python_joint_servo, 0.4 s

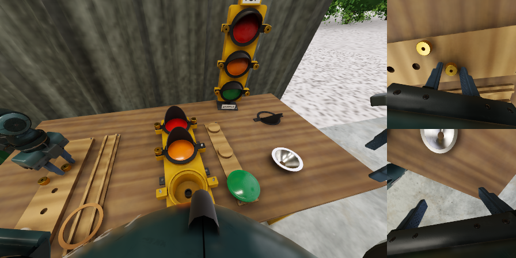R joints 133 95 -115 115 -85 108 -30, 321 -449 1022, -1 1 -100, 79 -61 -1, 110. L joints 97 95 -107 110 86 -81 -80, 332 477 886, 0 -1 -100, 100 -9 0, 37. Torso joints 375. Base. Head 3 44. Camera 111 4 1307, 72 4 -69, 5 -100 0
right.servo_j([2.318, 1.653, -2.007, 2.015, -1.479, 1.877, -0.523])
right.gripper.move(0.110)
left.servo_j([1.686, 1.662, -1.859, 1.927, 1.510, -1.411, -1.388])
left.gripper.move(0.037)
torso.move(0.375)
base.move(0.000, 0.000, 0.000)
head.move(0.053, 0.767)

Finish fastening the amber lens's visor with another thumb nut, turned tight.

left.servo_j([1.685, 1.669, -1.859, 1.933, 1.505, -1.403, -1.388])
left.gripper.move(0.000)
head.move(0.053, 0.765)
